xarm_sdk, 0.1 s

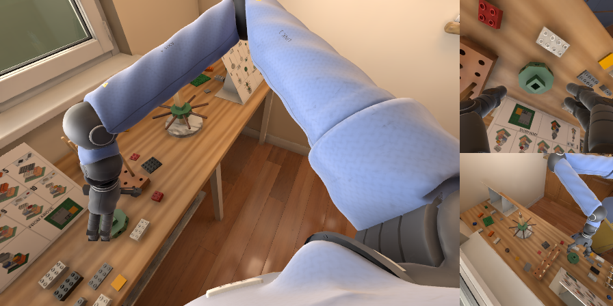R 516 204 93, 12 35 -93, -95 31 -1, 113, tips 0 -68 177, 15 67 178, -15 67 178. Base. Camera 127 -34 688, 59 -26 -76, -40 -91 0
arm.set_servo_cartesian([516.1, 204.4, 93.4, -179.7, 21.7, -108.2])
arm.set_gripper_position(629)
arm.move_thumb(0.0, -68.3, 176.7)
arm.move_index(15.2, 66.6, 178.1)
arm.move_middle(-15.2, 67.0, 178.5)
base.move(0.0, 0.0, 0.0)

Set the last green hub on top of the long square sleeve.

arm.set_servo_cartesian([518.9, 210.4, 73.5, -179.8, 21.8, -108.7])
arm.move_thumb(0.0, -68.1, 176.6)
arm.move_index(15.2, 67.1, 178.0)
arm.move_middle(-15.2, 67.3, 178.5)
